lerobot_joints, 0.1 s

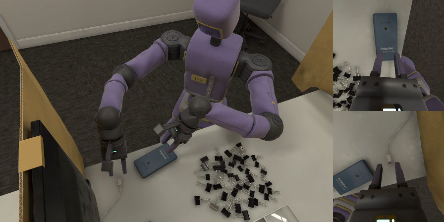R joints 98 27 -62 59 -106 79 -8, 583 -131 49, 40 25 -88, 58 -82 3, 29. L joints 101 24 -72 103 -107 82 -146, 451 -25 66, 37 -34 -87, -68 -74 0, 26. Torso joints 125. Camera 753 74 668, -57 -21 -80, -39 92 4
{"right_j1.pos": 98.4, "right_j2.pos": 27.4, "right_j3.pos": -62.3, "right_j4.pos": 59.4, "right_j5.pos": -106.3, "right_j6.pos": 79.5, "right_j7.pos": -7.8, "right_grip.pos": 42, "left_j1.pos": 101.3, "left_j2.pos": 24.1, "left_j3.pos": -71.6, "left_j4.pos": 102.9, "left_j5.pos": -106.7, "left_j6.pos": 82.5, "left_j7.pos": -145.9, "left_grip.pos": 39, "t1.pos": 125.4}

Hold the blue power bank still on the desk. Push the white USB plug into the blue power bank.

{"right_j1.pos": 97.4, "right_j2.pos": 24.5, "right_j3.pos": -62.9, "right_j4.pos": 54.2, "right_j5.pos": -106.8, "right_j6.pos": 77.2, "right_j7.pos": -8.4, "right_grip.pos": 37, "left_j1.pos": 98.9, "left_j2.pos": 24.6, "left_j3.pos": -73.1, "left_j4.pos": 103.4, "left_j5.pos": -109.2, "left_j6.pos": 80.4, "left_j7.pos": -145.9, "left_grip.pos": 39, "t1.pos": 125.3}
